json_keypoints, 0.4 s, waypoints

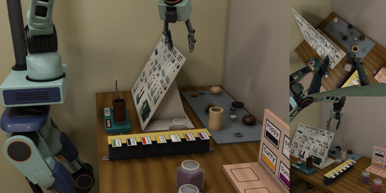R 527 -126 333, 24 37 -90, 84 -54 0, 67. Base. Camera 235 -1287 599, 13 92 -36, 99 -14 -1
{"arm": {"points": [498.4, -171.1, 440.3, 490.6, -102.8, 332.7, 563.8, -150.2, 332.6]}, "base": [0.0, 0.0, 0.000]}

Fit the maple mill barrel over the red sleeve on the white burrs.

{"arm": {"points": [590.0, -181.3, 425.5, 583.7, -119.5, 313.9, 652.6, -173.1, 314.6]}}
